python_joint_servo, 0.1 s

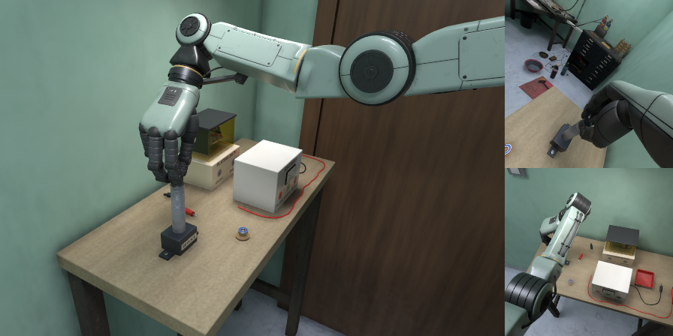R joints 0 66 31 37 -102 -95, 768 114 173, 0 0 -100, -18 98 0, 13, tips 19 39 148, 31 72 150, 8 70 150, -13 52 67. Torso joints 667. Camera 359 542 484, 44 -77 -45, -85 -52 6
arm.servo_j([0.005, 1.144, 0.547, 0.653, -1.777, -1.650])
arm.gripper.move(0.013)
arm.move_thumb(0.019, 0.039, 0.148)
arm.move_index(0.031, 0.072, 0.150)
arm.move_middle(0.008, 0.070, 0.150)
arm.move_ring(-0.013, 0.052, 0.067)
torso.move(0.667)

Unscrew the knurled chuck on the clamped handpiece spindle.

arm.servo_j([0.009, 1.106, 0.628, 0.656, -1.786, -1.585])
arm.gripper.move(0.014)
arm.move_index(0.031, 0.072, 0.148)
arm.move_middle(0.008, 0.071, 0.150)
